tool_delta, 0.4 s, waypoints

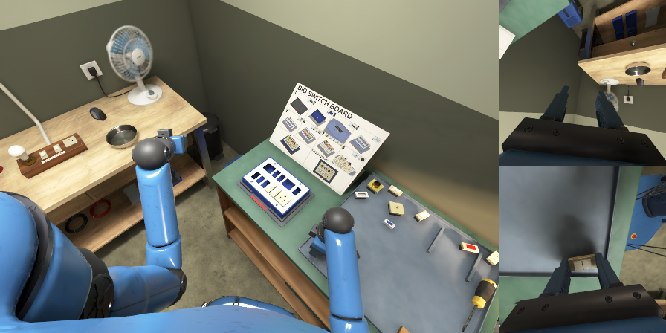R 235 789 239, 0 100 0, -60 0 -80, 47. L -242 535 503, -7 62 78, -100 0 -9, 50. Base. Camera 824, 0 80 60, 100 0 0

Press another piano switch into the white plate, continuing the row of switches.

R492497453507495501490 L500500500 B500500500
